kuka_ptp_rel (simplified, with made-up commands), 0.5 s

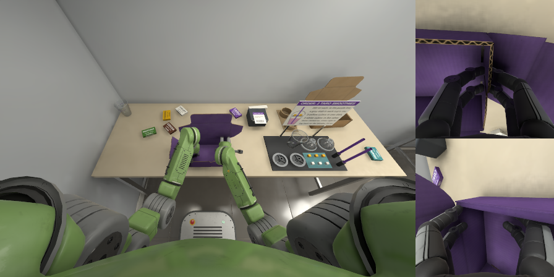R joints -24 -15 18 101 134 85 4, 513 -102 56, 62 -11 -78, -78 2 -63, 74, tips 19 -47 147, 18 43 146, -18 44 147, -18 -43 147. L joints -18 -10 36 78 133 119 69, 481 99 30, 16 7 -98, -4 100 7, 0, tips 18 9 146, 18 -6 146, -18 -7 144, -18 8 146. Torso joints 754. Base. Head 0 57. Camera 96 1 788, 55 0 -84, 0 -100 0

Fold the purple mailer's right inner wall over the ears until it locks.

R: PTP_REL {A1 -3.31, A2 -2.02, A3 1.10, A4 3.50, A5 -4.96, A6 0.15, A7 3.90}
R: GRIP(41.2)
R: SET_thumb({thumb_x -1.1, thumb_y 1.5, thumb_z -0.4})
L: PTP_REL {A1 -0.18, A2 -1.14, A3 3.36, A4 1.23, A5 -3.02, A6 5.06, A7 -3.15}
L: GRIP(14.1)
L: SET_thumb({thumb_x -0.1, thumb_y 10.4, thumb_z 0.7})
L: SET_index({index_x 0.0, index_y -11.7, index_z 0.7})
L: SET_middle({middle_x 0.0, middle_y -13.0, middle_z 0.9})
L: SET_ring({ring_x 0.0, ring_y 10.8, ring_z 0.6})
